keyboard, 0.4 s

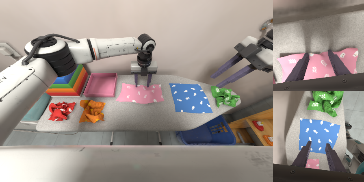R 374 315 282, -25 97 0, 0 0 -100, 45. L 36 449 363, 0 100 0, 100 0 0, 61. Base. Head 0 55. Camera 1345, 0 82 57, 100 0 0

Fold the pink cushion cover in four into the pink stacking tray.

L> f1 x10
